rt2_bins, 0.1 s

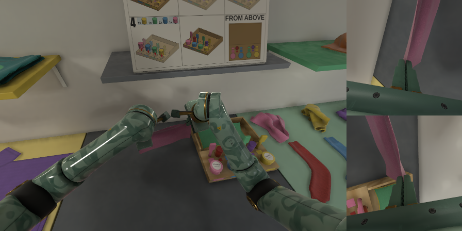R 544 -167 181, 54 7 -84, 83 12 55, 2. L 514 29 180, 54 7 -84, -83 -12 -54, 2. Base. Head -12 42. Camera 149 -15 598, 73 -16 -67, -21 -98 0

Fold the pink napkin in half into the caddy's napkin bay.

0 128 128 128 128 128 128 254 128 128 128 128 128 128 255 135 105 123 128 128
